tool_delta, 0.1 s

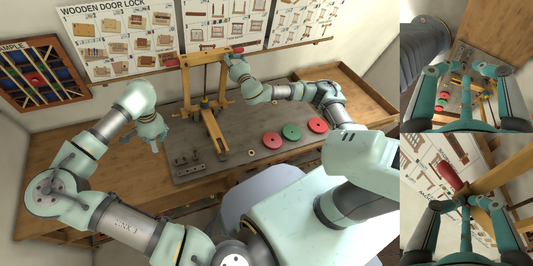R 143 553 789, -31 0 95, -87 41 -28, 9, tips 0 -11 146, 11 6 146, -12 6 145. L -150 614 375, 0 100 0, -96 0 28, 28, tips 0 22 146, 19 -11 146, -19 -11 146. Base. Camera 1780, 1 83 56, 100 -2 0

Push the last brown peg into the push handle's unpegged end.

R500500500500500500499t500499500i501500500m499500500 L500500500500500500499t500500500i500500500m500500500 B500500500
